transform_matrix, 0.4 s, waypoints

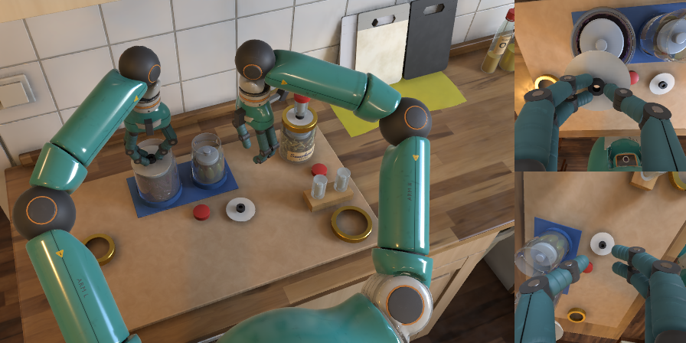R 500 -121 199, 0 -1 -100, -94 -34 1, 27, tips 0 -22 145, 12 21 147, -12 22 147. L 564 83 192, 1 3 -100, -12 -99 -3, 12, tips 0 13 145, 12 -17 146, -12 -16 146. Base. Camera -185 160 1021, 59 -25 -77, -37 -93 2
right matrix: 0.342 -0.940 -0.005 0.500 -0.940 -0.342 -0.006 -0.121 0.004 0.006 -1.000 0.199; gripper: 0.027; thumb: 0.000 -0.022 0.145; index: 0.012 0.021 0.147; middle: -0.012 0.022 0.147
left matrix: 0.993 -0.118 0.006 0.564 -0.118 -0.992 0.034 0.083 0.002 -0.034 -0.999 0.192; gripper: 0.012; thumb: 0.000 0.013 0.145; index: 0.012 -0.017 0.146; middle: -0.012 -0.016 0.146
base: 0.000 0.000 0.000

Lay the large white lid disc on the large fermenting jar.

right matrix: 0.342 -0.940 -0.005 0.500 -0.940 -0.342 -0.006 -0.121 0.003 0.007 -1.000 0.198; thumb: 0.000 -0.023 0.145; index: 0.012 0.022 0.147
left matrix: 0.993 -0.117 0.007 0.602 -0.117 -0.993 0.035 0.075 0.003 -0.035 -0.999 0.181; gripper: 0.009; thumb: 0.000 0.011 0.144; index: 0.012 -0.015 0.146; middle: -0.012 -0.014 0.146
